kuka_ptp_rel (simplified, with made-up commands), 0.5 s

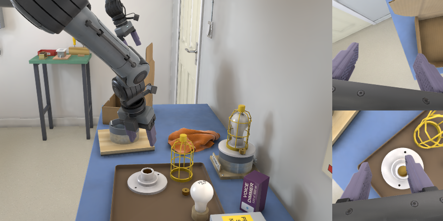R joints 56 59 -103 113 -30 -23 -117, 356 -192 141, 19 35 -92, 88 -48 0, 58. L joints 8 116 -56 127 -15 -16 -107, 325 523 309, 43 9 -90, -48 -83 -30, 94. Torso joints 786. Base. Camera 336 -1039 549, 10 93 -35, 100 -10 3

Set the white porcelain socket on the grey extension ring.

R: PTP_REL {A1 -1.35, A2 0.50, A3 -0.47, A4 -6.94, A5 2.32, A6 6.11, A7 -6.18}
L: PTP_REL {A1 -0.02, A2 -0.05, A3 0.01, A4 0.01, A5 0.00, A6 -0.05, A7 0.00}
